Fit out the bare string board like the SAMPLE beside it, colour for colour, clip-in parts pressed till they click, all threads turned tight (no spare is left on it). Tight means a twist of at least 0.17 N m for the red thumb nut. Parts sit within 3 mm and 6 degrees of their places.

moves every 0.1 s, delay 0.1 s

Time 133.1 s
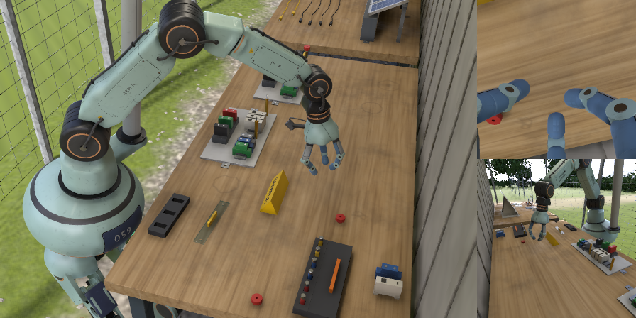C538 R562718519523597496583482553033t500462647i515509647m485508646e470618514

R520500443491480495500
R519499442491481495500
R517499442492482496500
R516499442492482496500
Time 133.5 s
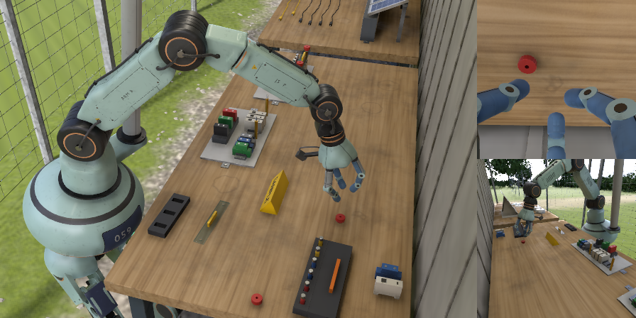C538 R570718494531595493563485576033t500462647i515509647m485508646e473622504

R515500441491483496500
R514500441491485496500
R513499441492486497500
R513500441493488497500
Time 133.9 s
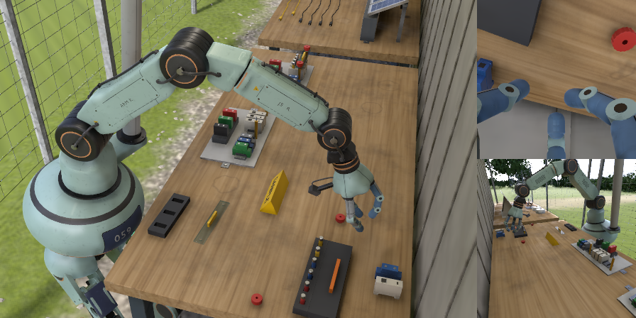C538 R576718468538592490541493591033t500462647i515509647m485508646e475628494

R513500442493489497500
R512500447494492498500
R510499454496495499500
R507500467
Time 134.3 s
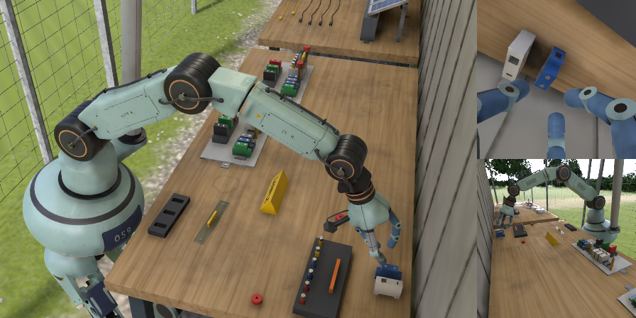C538 R581718444542590489528499596033t500462647i515509647m485508646e479639484

R504500480
R502500492
hold
R500500500
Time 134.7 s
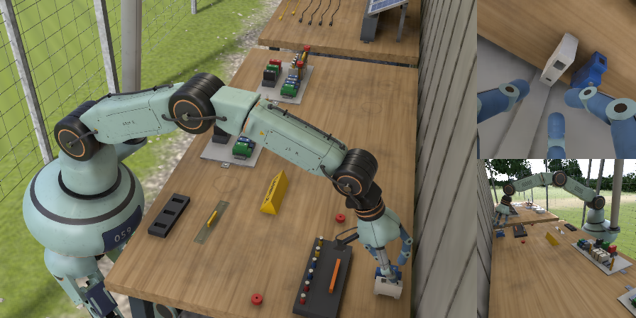C538 R583718436542590488527500596033t500462647i515509647m485508646e480643481

hold
R500501500
R500508500
R499515500
R498521500
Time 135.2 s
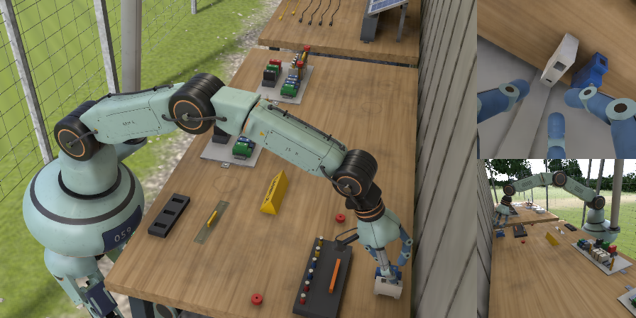C538 R583720436542590488527500596033t500462647i515509647m485508646e480644481

R498523500
R499520500
R500515500
R500509500
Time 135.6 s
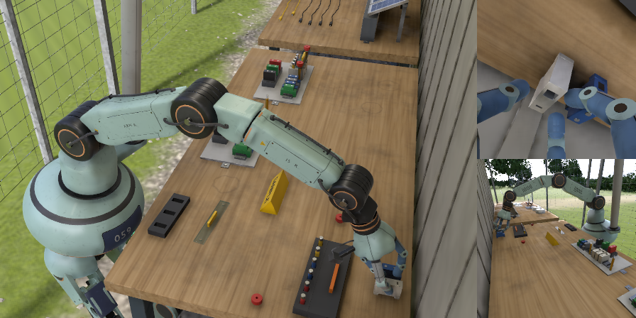C538 R582730436542590488527500596033t500462647i515509647m485508646e481647480

hold
hold
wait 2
Rt500509500i496498500m504498500
Rt500506501
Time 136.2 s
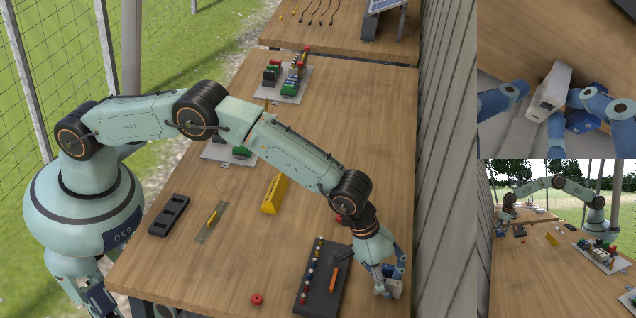C538 R582730436542590488527500596032t500462647i515509647m485508646e481647480

Rt500506501i496498500m504498500
Rt500507500i496497500m504498500
Rt500509499i495497499m505497499
Rt500509499i495497499m505497499
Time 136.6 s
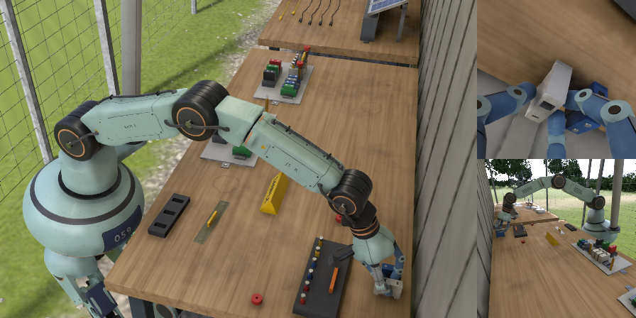C538 R582730436542590488527500596017t500473648i510505647m490506647e481647480

Rt500509499i494497498m505497498
Rt500509499i494496498m505496498
Rt500510498i494495497m505495498
Rt500513496i494493496m505494498
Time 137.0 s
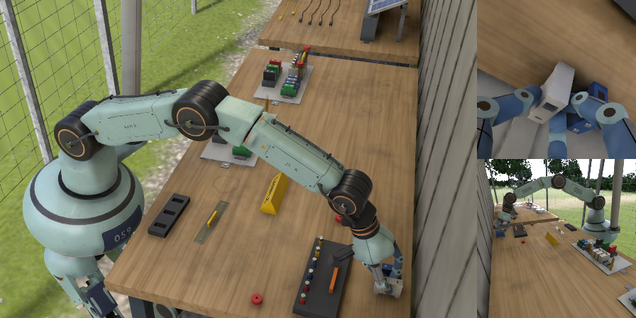C538 R582730436542590488527500596013t500476649i507506647m492506647e481647480

Rt500515493i494491495m505492496
Rt500515493i495490495m506491495
Rt500516493i495489495m505490495
R500498500
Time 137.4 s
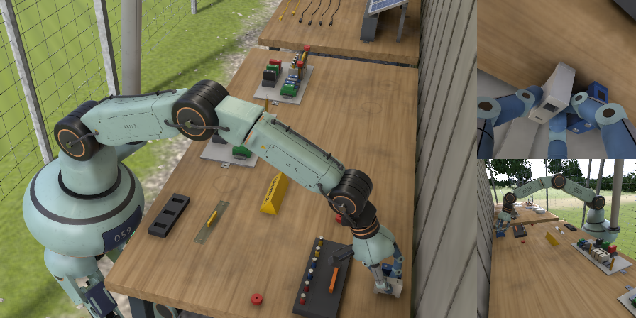C538 R582730436542590488527500596012t500477648i507506647m493506647e481647480

R500495500
R500489500
R499482502
R496472509
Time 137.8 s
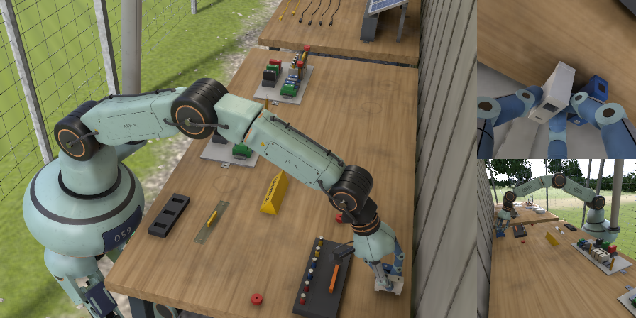C538 R582724437542590488527500596012t500477648i507506647m493506647e480645481

R493465518
R489474531
R486489541
R485501545
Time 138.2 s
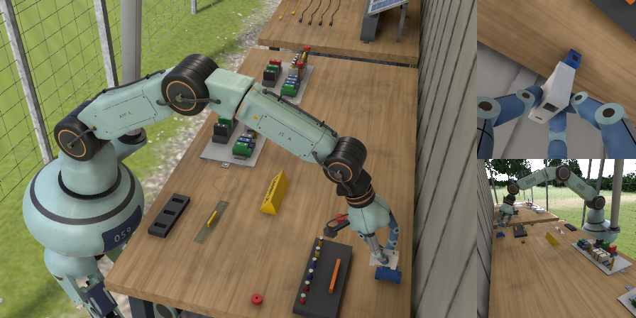C538 R577715452543590488527501596012t500477648i507506647m493506647e475631488

R485506546
R485507545
R484507546
R484507546
